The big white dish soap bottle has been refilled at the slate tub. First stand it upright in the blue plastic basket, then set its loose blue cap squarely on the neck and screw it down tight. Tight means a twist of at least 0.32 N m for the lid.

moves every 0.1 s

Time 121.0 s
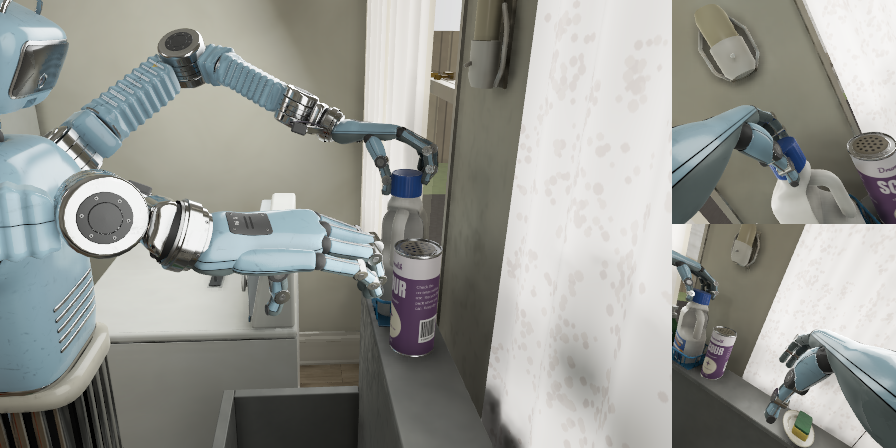C520 R495569380516593532594476523086t517538627i525641627m506641628r489641622l472644606e386535323 L532566481528593476405531510055t516446629i525375627m507374628r489380623l472377606e423517537

Lt500487499
Lm500509499
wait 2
Lt500493500i499507500m500505500
Lt500499500i500501500m500501500
Lt500502500i500498500m500498500r500498500l500498500
Lt500504500i500496500m500496500r500495500l500495500
Lt500506500i500492500m500493500r500489500l500490500
Lt500507500i500492500r500488500l500488500
Lt500507499i500496500
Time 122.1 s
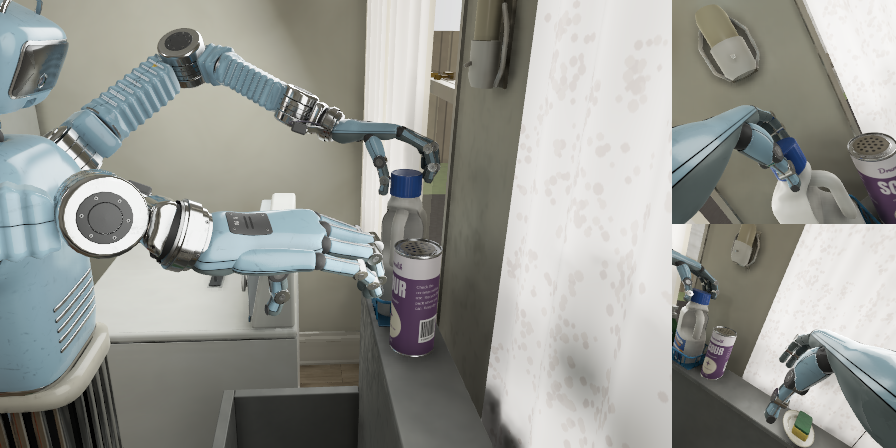C520 R495569380516593532594476523086t517538627i525641627m506641628r489641622l472644606e386535323 L532565481528593476405531510070t516453629i525367628m507367628r489370623l472368606e423516537

Lt500502499m500499499
hold
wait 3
Lt500495500i500504500m500505500r500505500l500505500
hold
Lt500495500i500504500m500505500r500505500l500505500
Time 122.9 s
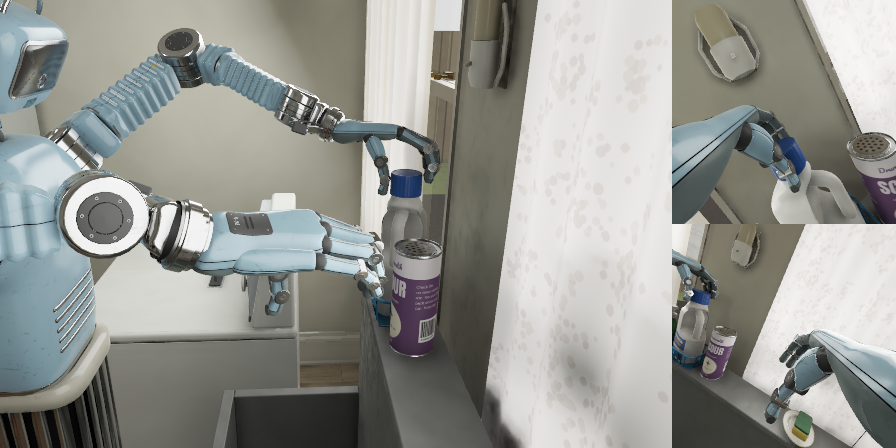C520 R495569380516593532594476523086t517538627i525641627m506641628r489641622l472644606e386535323 L532566481528593476405531510066t516452628i525369628m507370627r489370623l472368606e423516537

Lt500501500i500505500m500505500r500505500l500505500
Lm500505500r500505500l500505500
Li500505500m500501500r500505500l500505500
Li500505500m500499500r500505500l500505500
Li500505500r500505500l500505500
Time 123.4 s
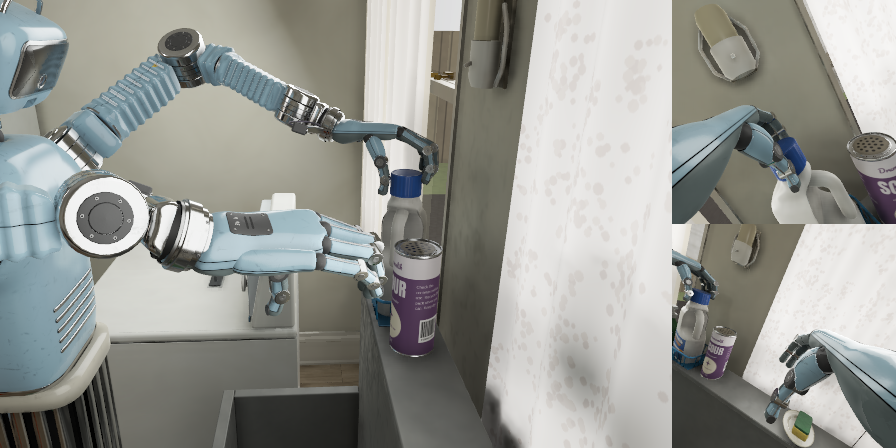C520 R496569380516593532594476523086t517538627i525641627m506641628r489641622l472644606e386535323 L532565481528593476405531510062t516453628i525375628m507374627r489378623l472375606e423516537

Lt500495501i500502500m500502500r500502500l500501500
Lt501488501i499506500m500505500
Lt501482500i499510499m500507499
Li499511499
L499500501t500486499i499513499m500508499r500501500l500502500
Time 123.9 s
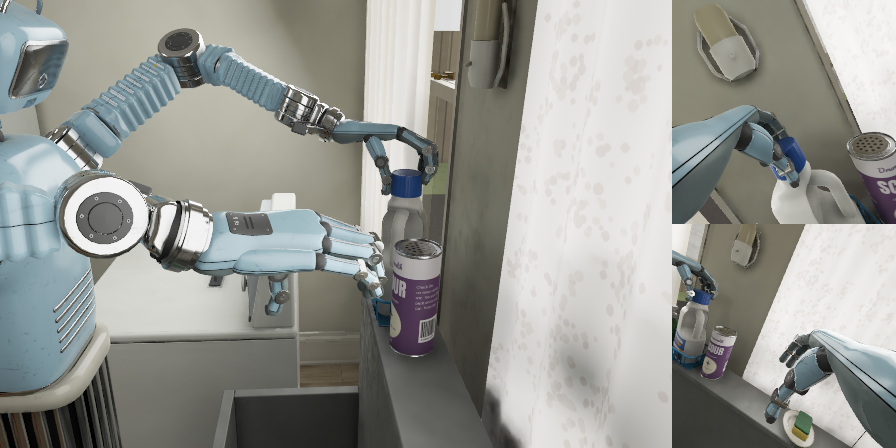C520 R495569380516593532594476523086t517538627i525641627m506641628r489641622l472644606e386535323 L532566481528593476405531510055t516447629i525376628m507374627r489380623l472377606e423517537

Lm500509499
hold
Lr500501500
hold
L500500500500501501500
hold
